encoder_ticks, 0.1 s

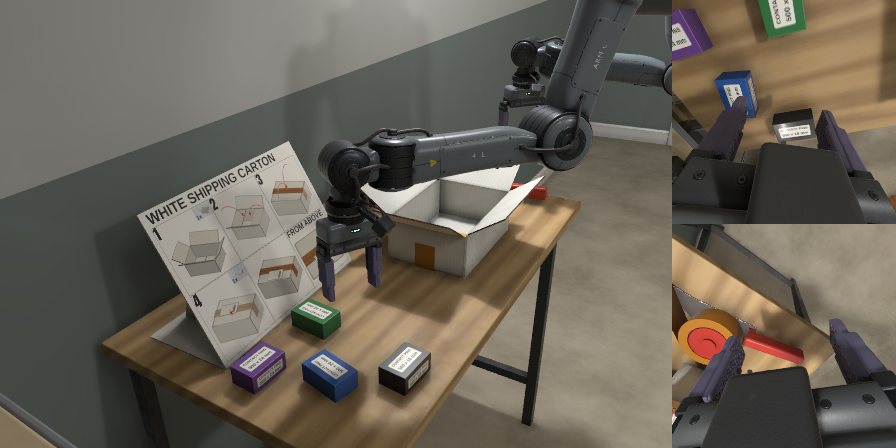R joints -17 6 -10 119 15 -101 42, 323 -223 162, 0 0 -100, -70 -71 0, 94. L joints 5 13 46 82 5 -95 -80, 318 629 135, -6 6 -100, -46 -89 -2, 76. Torso joints 601. Camera -152 1310 659, 53 -72 -44, -82 -57 -5
1853,2121,1930,3402,2220,893,2523,94,2109,2197,2576,2979,2108,968,1132,76,601

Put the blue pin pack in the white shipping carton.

1853,2122,1929,3402,2219,893,2524,94,2167,2251,2650,2833,2113,1037,1136,76,601
